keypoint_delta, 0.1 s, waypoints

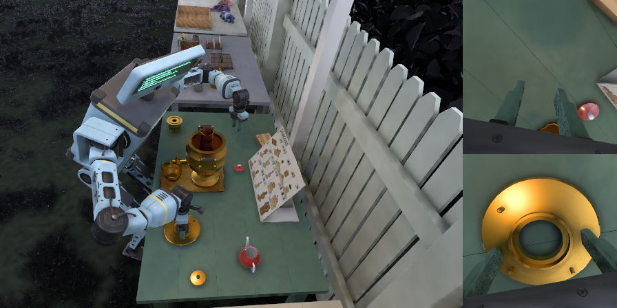R -114 1121 745, 0 100 0, 13 0 -99, 104. L 125 1004 1351, 0 100 0, 65 0 -76, 40. Base. Camera 1155, 6 67 74, 100 -9 0

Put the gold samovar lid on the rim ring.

R500509500501500500500500500 L500500500 B500501500
